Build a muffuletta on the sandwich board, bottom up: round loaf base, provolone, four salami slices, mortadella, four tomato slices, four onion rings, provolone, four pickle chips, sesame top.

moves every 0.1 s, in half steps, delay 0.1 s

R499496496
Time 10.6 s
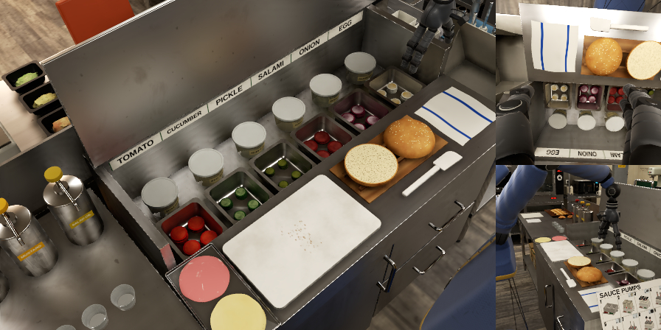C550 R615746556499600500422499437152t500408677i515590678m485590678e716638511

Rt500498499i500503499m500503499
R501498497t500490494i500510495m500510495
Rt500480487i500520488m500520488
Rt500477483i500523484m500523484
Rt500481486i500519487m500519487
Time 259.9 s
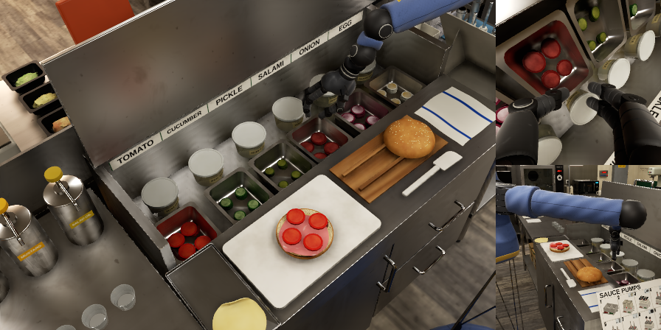C550 R538801557450587500413450500031t500473677i515526678m485526679e678695582

B475465474
B479471478
B484478483
B490486490
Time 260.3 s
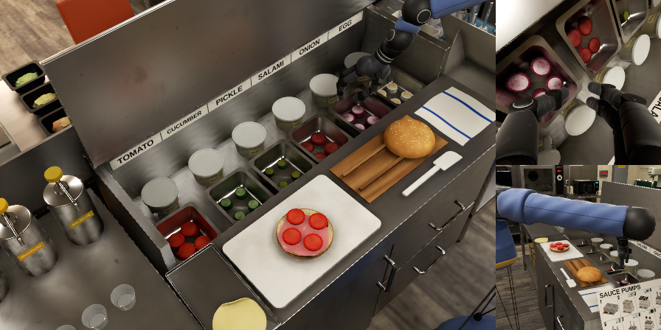C550 R566801574450586503414450506031t500473677i515526678m485526679e708695589

hold
hold
hold
hold
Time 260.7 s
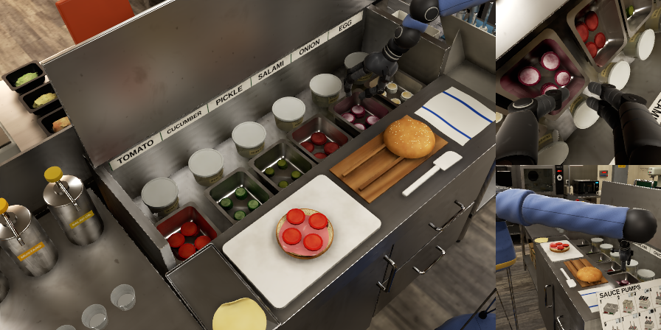C550 R570801576450587504414450507031t500473677i515526678m485526679e715695591

hold
R502514499500500493500
R496536498498500487500t500499500i500501500m500501500
R492554496499502481500
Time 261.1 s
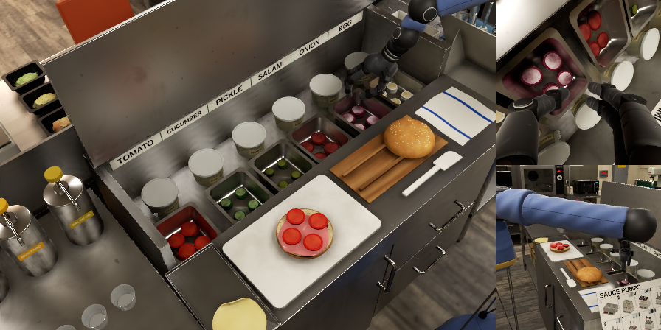C550 R570804576453588504412453507031t500473677i515526678m485526679e714695591

R494564499498502477500
R494566499499502474500e414512499
R497562499497502475500e417510496
R499550498500502486500
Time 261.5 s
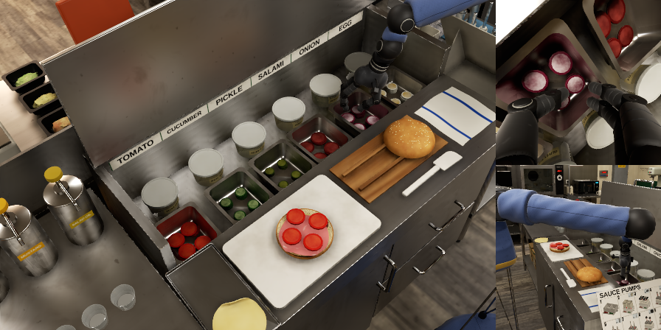C550 R569819576469595502405469509033t500472677i515527678m485527679e699698590

R501540497501502494500
R502532496
R501526497501500502500t500501500i500499500m500499500
R496516498501500509500
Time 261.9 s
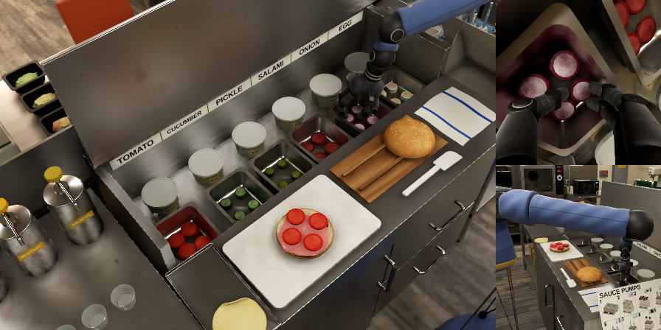C550 R569828576473596503404473510033t500472677i515527678m485527679e691702590

R494506499503500515500t500504500i500496500m500496500
R494500499503500518500t500504499i500497499m500497499
R496498501503500518500t500504499m500497499
R496498501503500518500t500503499i500498499m500497499
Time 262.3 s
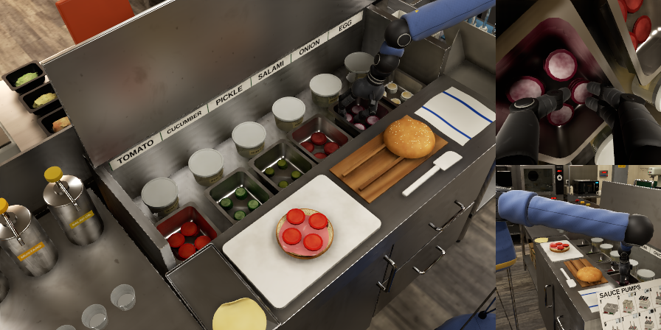C550 R567830577464593504407463509025t500475677i515523678m485523678e696705590

R497498499501500516500
R499492498501500504500
R501490497499500491500i500499500
R493492497t500502501i500498501m500498501e471490500
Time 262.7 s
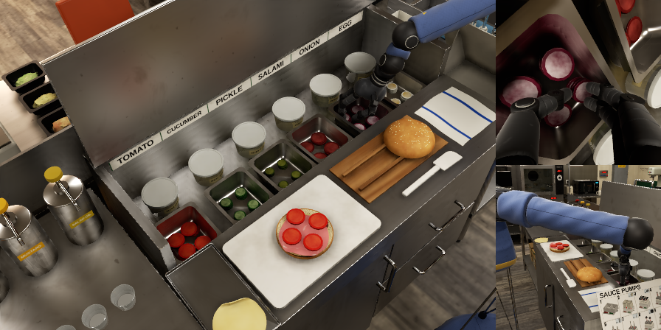C550 R567829577458591504410458509022t500477676i515522677m485521678e702706590

R490494500500500500500t500504501i500497501m500496501
R493494497502500513500i500496500
R499494496505500528500t500502499i500499499m500499499
R503492498505500535500t500504499i500497500m500497499
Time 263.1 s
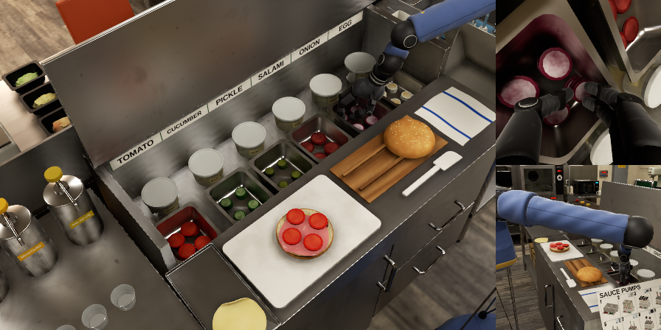C550 R565829577454589505412454509016t500480677i515519678m485518678e701705590

R503488498505500538500t500501500m500499500
R499486498505500538500
R498486497505500538500
R498484497503498537500
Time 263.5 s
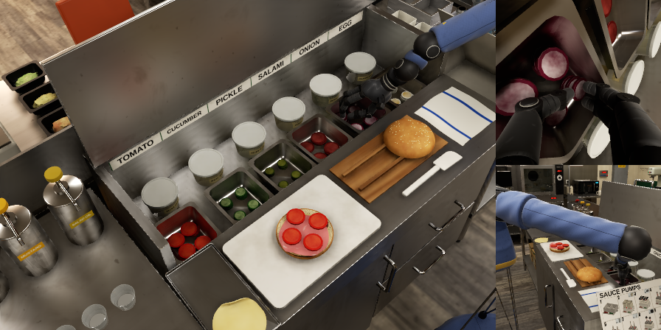C550 R565826577433574507427433507013t500481677i515517678m485517678e717710589

R499484498503498532500e538518491
R497482499502500528500i500501500
R494482499504500524500
R492486498505500521500
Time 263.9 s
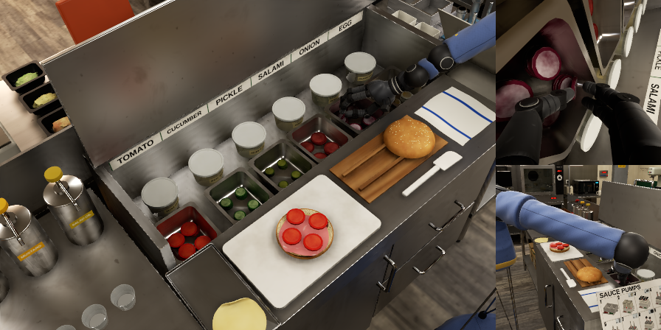C550 R564823577419558508442419506013t500481677i515517678m485517678e725714587

R487486499503500518500
R486488500501500512500
R486490500500500507500
R486492497
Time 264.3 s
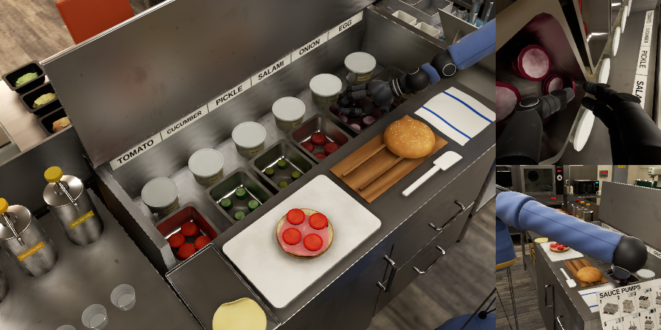C550 R561821578413549508451413505013t500481677i515517678m485517678e727717586

R489496495
R493500497499500496500
R499504498500500490500
R499502498
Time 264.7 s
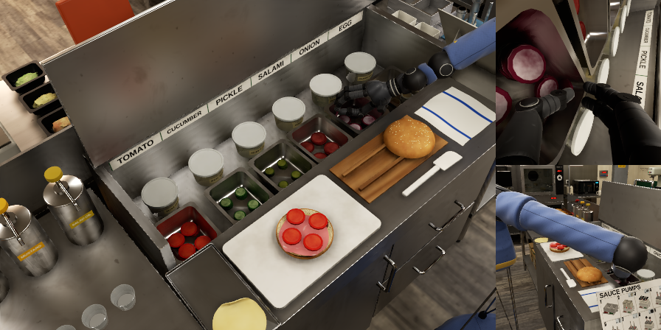C550 R559821578414550508450414505013t500481677i515517678m485517678e725718587

hold
R502498499499500498500
R502496499
hold
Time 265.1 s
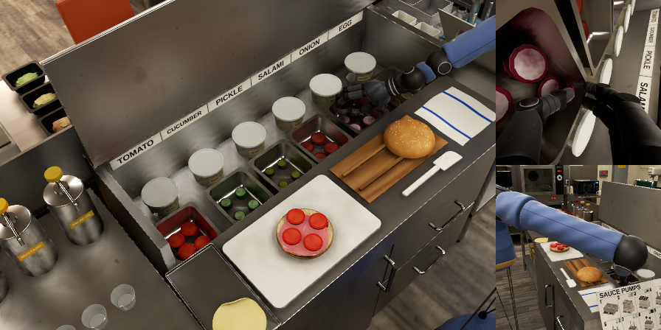C550 R559822578415553508448415505013t500481677i515517678m485517678e724717587

hold
hold
hold
R502496499
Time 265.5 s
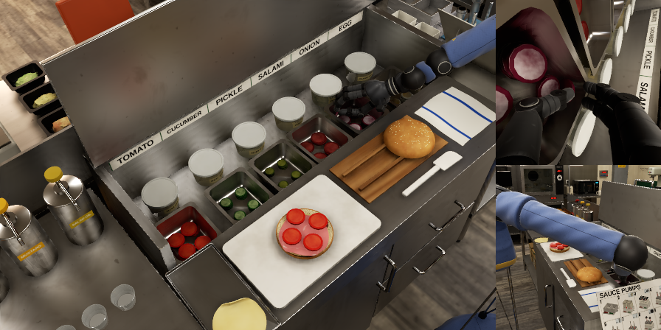C550 R559821578415553508448415505013t500481677i515517678m485517678e724717587

hold
hold
hold
R503502498499504488500
R506506498497508475500
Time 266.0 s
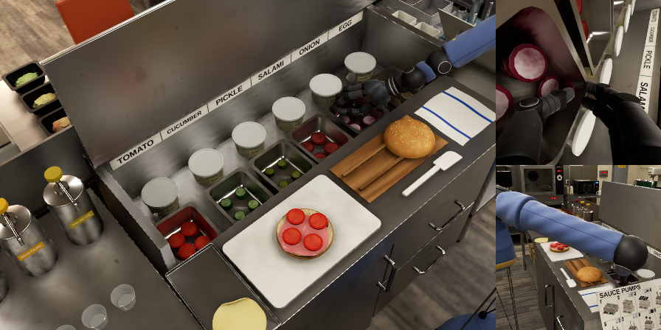C550 R559821578415553508448415505013t500481677i515517678m485517678e724717587

R503506498497510471500e465476509
R501506497495510472500t500501500m500499500
R499506498494510470500i500499500
R496508501494510470500i500499500
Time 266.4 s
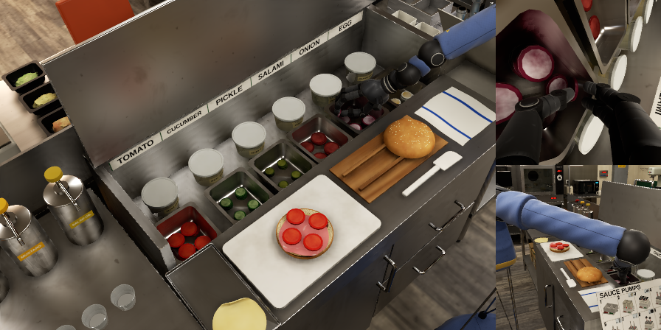C550 R560824578427568512433426511013t500482677i515517678m485517678e718713588

R493508500494510470500t500503499i500498499m500498499
R493506500495510472500t500501500i500499500m500499500
R496502501496506481500i500499500
R499498498
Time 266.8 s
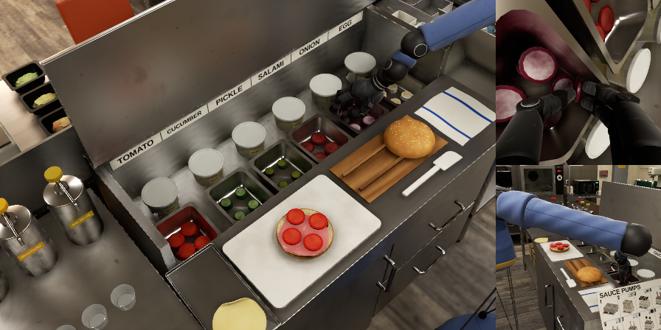C550 R559827579443581513421442519009t500484676i515516678m485515677e706710589

hold
Rt500504500i500496500m500497500
Rt500505500m500495500
Rt500505500i500495500
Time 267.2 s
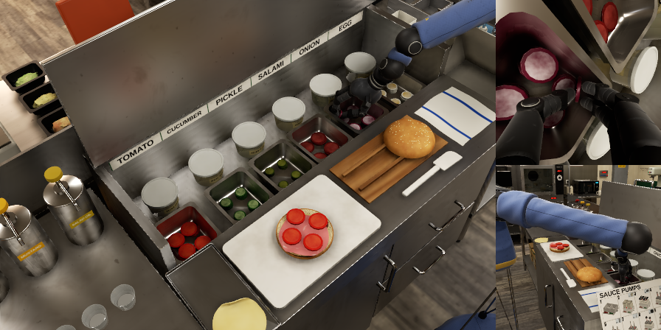C550 R559827579446583513419445520008t500484677i515515678m485514678e704710589

Rt500500499i500501500m500495500
Rt500503498i500498499m500499499
Rt500504498
Ri500497499
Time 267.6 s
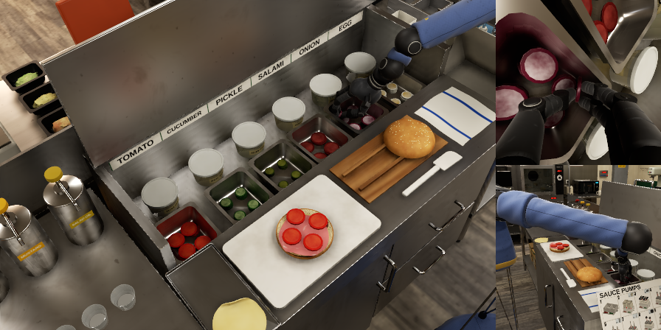C550 R559827579447584513419445520004t500485677i515514678m485511678e704710589

Rm500498499
hold
hold
hold
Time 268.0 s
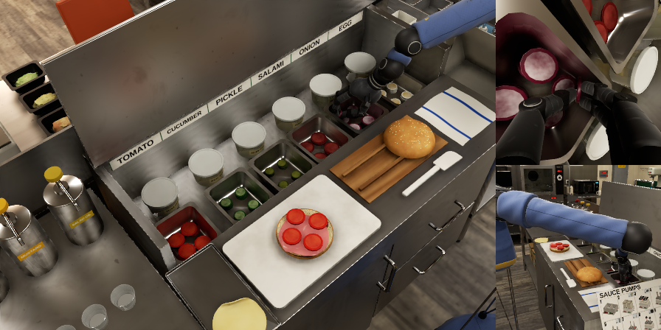C550 R559827579447584513419445520004t500487676i515513678m485512678e704710589

hold
R502492496
R505484497
R511472495
R514458493e517478503
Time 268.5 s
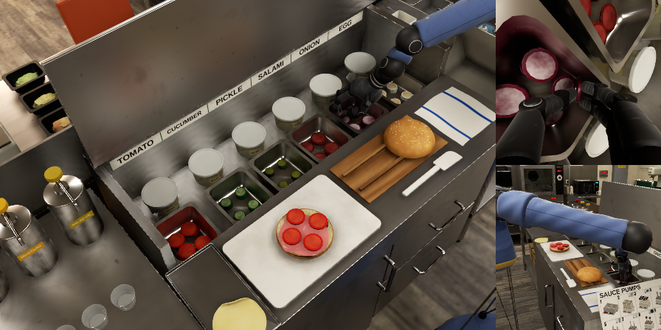C550 R560826579447584513419445520004t500487676i515513678m485512678e705709589

R516434491502496503500e534472503
R515412494504492509500e556466503
R515400494502490513500
R515400494502488513500
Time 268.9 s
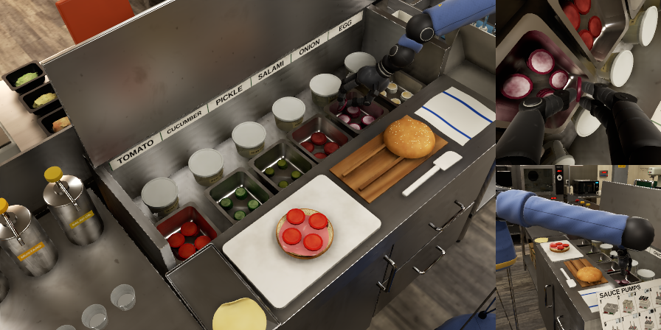C550 R563810578442581512421441516004t500487676i515513678m485512678e712703590

R513402491502488513500
R509404482502486513500
R500414461501484512500e538478495
R488428438501482512500e520482498
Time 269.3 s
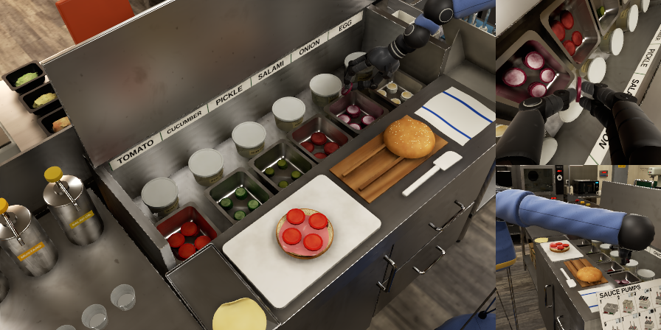C550 R566789575433574507426433508004t500487676i515513678m485512678e726698589

R479454417501480509500e498492501
R472476403500480507500
R468490398499480506500
R468496398499480503500
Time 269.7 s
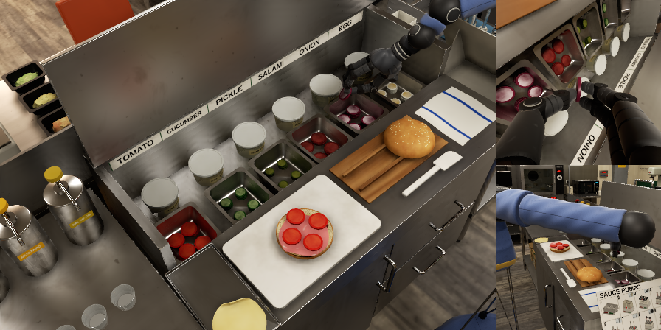C550 R561781557429570498430429497004t500487676i515513678m485512678e725695590

R469498395499480503500e452510504
R467498396498482504500e449510504
R467498396498482504500e446510503
R467498396499480503500
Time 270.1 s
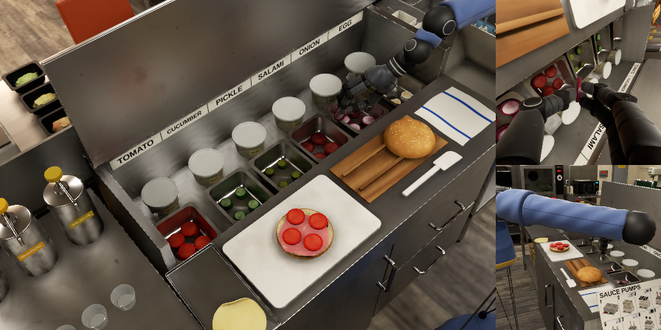C550 R554781534428568487433427488004t500487676i515513678m485512678e714697591

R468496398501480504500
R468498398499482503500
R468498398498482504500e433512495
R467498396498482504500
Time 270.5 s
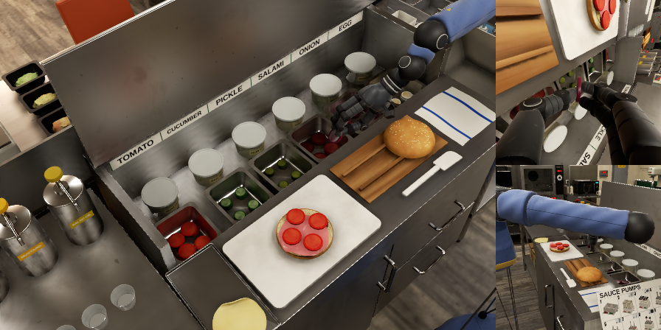C550 R547781511429567477437426479004t500487676i515513678m485512678e700701590

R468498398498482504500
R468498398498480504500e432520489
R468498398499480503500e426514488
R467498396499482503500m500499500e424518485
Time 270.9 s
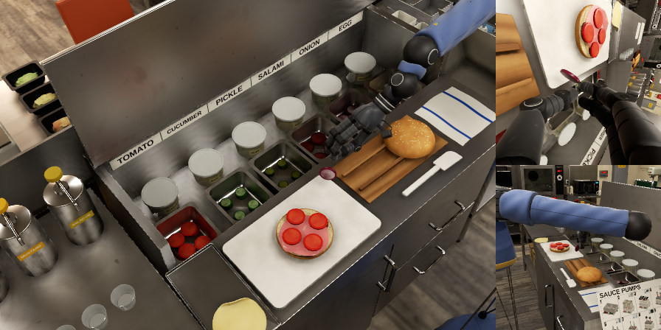C550 R541781489432565466442424471000t500489676i515512678m485511677e684704588

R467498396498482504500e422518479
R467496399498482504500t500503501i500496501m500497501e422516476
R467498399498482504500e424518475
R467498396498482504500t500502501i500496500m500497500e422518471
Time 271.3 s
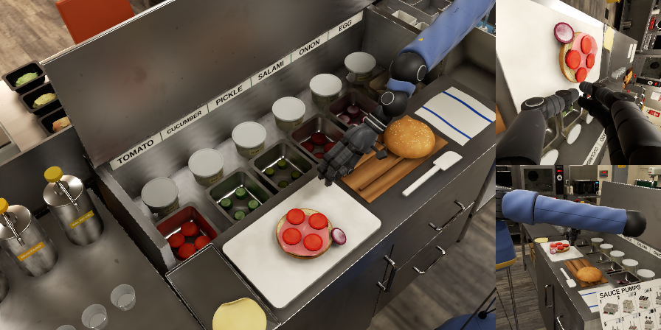C550 R534781467435563457448422465000t500491676i515510678m485509678e665707583

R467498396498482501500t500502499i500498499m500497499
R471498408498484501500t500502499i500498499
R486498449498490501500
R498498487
